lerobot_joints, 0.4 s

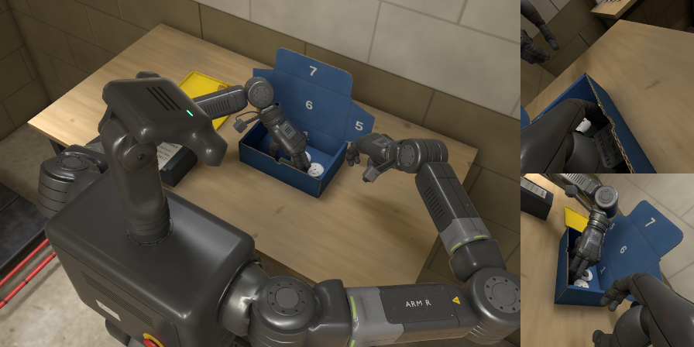R joints 82 54 -80 100 100 -49 -21, 507 -153 997, 8 15 -98, 48 86 18, 35, tips 14 22 124, 23 72 125, 6 72 125, -10 40 66, -22 39 60. L joints 62 23 -59 75 88 -76 -54, 506 43 881, 0 0 -100, 7 100 0, 62, tips 15 -7 124, 24 -85 126, 7 -84 126, -10 -43 57, -22 -41 51. Torso joints 305. Base. Camera -247 -356 1870, 54 35 -77, 54 -84 0
{"right_j1.pos": 82.3, "right_j2.pos": 54.5, "right_j3.pos": -79.5, "right_j4.pos": 100.2, "right_j5.pos": 100.2, "right_j6.pos": -48.6, "right_j7.pos": -20.9, "right_grip.pos": 36, "right_thumb_x.pos": 14.5, "right_thumb_y.pos": 22.3, "right_thumb_z.pos": 124.1, "right_index_x.pos": 23.5, "right_index_y.pos": 71.8, "right_index_z.pos": 125.3, "right_middle_x.pos": 5.9, "right_middle_y.pos": 72.2, "right_middle_z.pos": 125.1, "right_ring_x.pos": -10.2, "right_ring_y.pos": 40.0, "right_ring_z.pos": 66.2, "right_little_x.pos": -21.6, "right_little_y.pos": 38.7, "right_little_z.pos": 59.9, "left_j1.pos": 62.4, "left_j2.pos": 22.9, "left_j3.pos": -59.3, "left_j4.pos": 74.7, "left_j5.pos": 88.5, "left_j6.pos": -75.9, "left_j7.pos": -53.7, "left_grip.pos": 65, "left_thumb_x.pos": 15.4, "left_thumb_y.pos": -7.3, "left_thumb_z.pos": 124.5, "left_index_x.pos": 23.6, "left_index_y.pos": -85.0, "left_index_z.pos": 125.5, "left_middle_x.pos": 6.6, "left_middle_y.pos": -83.8, "left_middle_z.pos": 125.5, "left_ring_x.pos": -10.0, "left_ring_y.pos": -42.5, "left_ring_z.pos": 56.6, "left_little_x.pos": -21.8, "left_little_y.pos": -41.4, "left_little_z.pos": 51.1, "t1.pos": 304.6, "forward.pos": 0.0, "left.pos": 0.0, "turn_left.pos": 0.0}

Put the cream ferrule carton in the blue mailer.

{"right_j1.pos": 82.3, "right_j2.pos": 54.5, "right_j3.pos": -79.5, "right_j4.pos": 100.2, "right_j5.pos": 100.2, "right_j6.pos": -48.6, "right_j7.pos": -20.9, "right_grip.pos": 36, "right_thumb_x.pos": 14.6, "right_thumb_y.pos": 22.2, "right_thumb_z.pos": 124.1, "right_index_x.pos": 23.8, "right_index_y.pos": 72.4, "right_index_z.pos": 125.3, "right_middle_x.pos": 5.9, "right_middle_y.pos": 72.6, "right_middle_z.pos": 124.9, "right_ring_x.pos": -10.3, "right_ring_y.pos": 40.1, "right_ring_z.pos": 65.9, "right_little_x.pos": -21.3, "right_little_y.pos": 38.6, "right_little_z.pos": 60.0, "left_j1.pos": 62.9, "left_j2.pos": 23.0, "left_j3.pos": -59.1, "left_j4.pos": 74.9, "left_j5.pos": 88.7, "left_j6.pos": -76.4, "left_j7.pos": -53.2, "left_grip.pos": 72, "left_thumb_x.pos": 15.4, "left_thumb_y.pos": -5.4, "left_thumb_z.pos": 124.4, "left_index_x.pos": 23.6, "left_index_y.pos": -87.6, "left_index_z.pos": 125.5, "left_middle_x.pos": 5.6, "left_middle_y.pos": -92.6, "left_middle_z.pos": 124.6, "left_ring_x.pos": -10.1, "left_ring_y.pos": -40.8, "left_ring_z.pos": 62.2, "left_little_x.pos": -22.0, "left_little_y.pos": -39.7, "left_little_z.pos": 55.8, "t1.pos": 304.6, "forward.pos": 0.0, "left.pos": 0.0, "turn_left.pos": 0.0}
